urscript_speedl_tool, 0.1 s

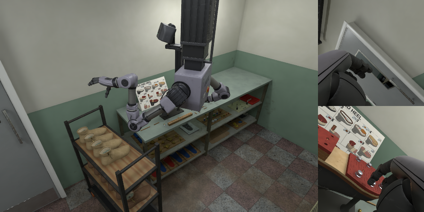R 185 1035 1695, -3 95 32, -31 -31 90, 47, tips 15 4 124, 24 89 125, 5 43 75, -11 40 66, -27 38 59. L -396 559 1089, -65 75 8, 70 64 -32, 96, tips 15 12 123, 26 -105 124, 5 -106 125, -16 -106 122, -40 -102 103. Base. Camera 1232, -2 54 84, 100 3 0

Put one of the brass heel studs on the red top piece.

speedl(in_tool([0.093, -0.112, 0.055, 0.06, 0.15, -1.23]), a=5) # right
rq_move(163) # right
set_thumb([0.001, 0.036, -0.050]) # right
set_index([-0.006, -0.037, -0.047]) # right
set_middle([0.000, 0.000, 0.000]) # right
set_ring([0.000, 0.000, 0.000]) # right
set_little([0.000, 0.000, 0.000]) # right
speedl(in_tool([0.000, 0.000, 0.000, 0.00, 0.00, 0.00]), a=5) # left
rq_move(0) # left
set_thumb([0.000, 0.000, 0.000]) # left
set_index([0.000, 0.000, 0.000]) # left
set_middle([0.000, 0.000, 0.000]) # left
set_ring([0.000, 0.000, 0.000]) # left
set_little([0.000, 0.000, 0.000]) # left
set_base([0.000, 0.000, 0.00])
